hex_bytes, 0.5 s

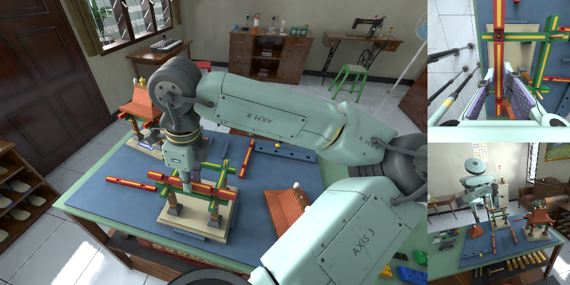R -58 360 263, -1 100 0, 29 0 96, 15. Base. Camera 567, 0 66 75, 100 0 0

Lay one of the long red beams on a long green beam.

80280590B800800800FF7800800800
